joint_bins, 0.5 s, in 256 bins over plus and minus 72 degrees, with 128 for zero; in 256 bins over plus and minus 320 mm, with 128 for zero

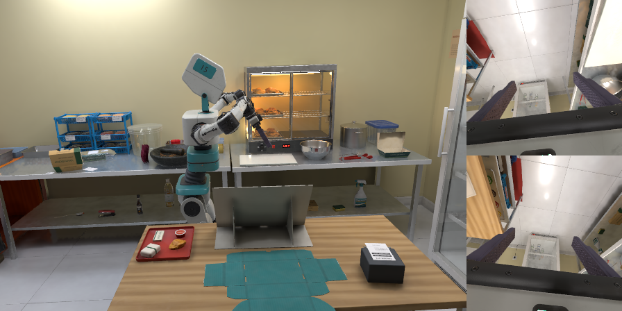R joints 126 58 -91 131 95 -91 74, 413 -210 331, 50 0 -87, 0 100 1, 128. L joints 126 57 -91 132 95 -91 75, 411 209 330, 50 1 -87, -1 100 0, 128. Torso joints 386. Base. Camera 174 -1988 768, 3 96 -27, 100 -4 -3

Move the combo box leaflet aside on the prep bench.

128 128 128 128 128 128 127 255 128 127 128 127 128 128 128 255 128 140 128 121
